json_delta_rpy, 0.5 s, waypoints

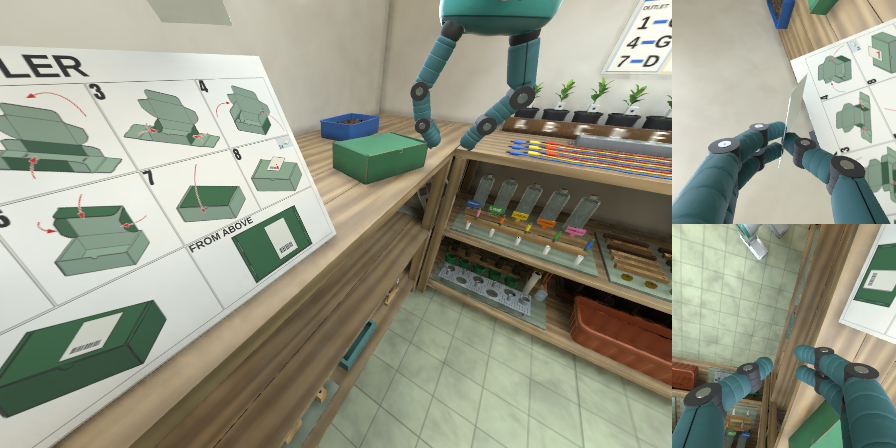R 399 -255 190, 9 0 -100, 65 76 6, 22, tips 0 -20 145, 12 18 147, -12 19 147. L 467 18 358, 92 -3 -39, -38 15 -91, 0, tips 0 6 145, 12 -6 147, -12 -8 146. Base. Head -21 34. Camera 191 -32 250, 77 -30 -56, -36 -93 0

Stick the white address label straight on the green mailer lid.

{"right": {"position": {"x": -0.1, "y": 0.1, "z": 0.2}, "thumb": {"thumb_x": 0.0, "thumb_y": -0.2, "thumb_z": 0.5}, "index": {"index_x": 0.0, "index_y": 0.1, "index_z": 0.1}, "middle": {"middle_x": 0.0, "middle_y": 0.3, "middle_z": 0.1}}, "left": {"position": {"x": -7.1, "y": -18.4, "z": -13.2}, "rotation": {"roll": 0.5, "pitch": -0.2, "yaw": 1.5}, "thumb": {"thumb_x": 0.0, "thumb_y": -9.1, "thumb_z": -4.1}, "index": {"index_x": 0.0, "index_y": 8.4, "index_z": -3.8}, "middle": {"middle_x": 0.0, "middle_y": 7.6, "middle_z": -3.6}}, "base": {"forward": 0.1, "left": -0.1, "turn_left": 0.0}}
